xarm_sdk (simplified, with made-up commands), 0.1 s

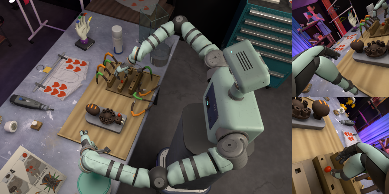R 523 -306 1087, 1 0 -100, 98 19 1, 24, tips 13 21 104, 20 58 105, 5 58 105. L 635 125 1127, -5 -40 -92, -62 73 -28, 81, tips 13 10 103, 18 -89 104, 3 -90 105. Base. Camera 401 546 2173, -2 -55 -83, -100 -3 5
right.set_servo_cartesian([522.8, -306.0, 1086.9, 179.6, 0.2, 100.8])
right.set_gripper_position(256)
right.move_thumb(12.9, 20.7, 104.1)
right.move_index(20.3, 57.6, 105.2)
right.move_middle(5.3, 57.6, 105.0)
left.set_servo_cartesian([634.6, 125.0, 1126.6, -163.1, -16.6, -144.5])
left.set_gripper_position(850)
left.move_thumb(12.7, 10.3, 103.3)
left.move_index(17.8, -89.0, 104.3)
left.move_middle(3.4, -89.5, 105.3)
base.move(0.0, 0.0, 0.0)

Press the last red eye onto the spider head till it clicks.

right.set_servo_cartesian([522.9, -306.1, 1068.2, 179.5, 0.2, 100.8])
right.set_gripper_position(254)
right.move_thumb(13.1, 20.4, 104.1)
right.move_index(20.3, 57.2, 105.2)
right.move_middle(5.0, 57.2, 104.9)
left.set_servo_cartesian([635.0, 124.8, 1126.3, -163.1, -16.7, -144.5])
base.move(0.0, 0.2, 0.0)
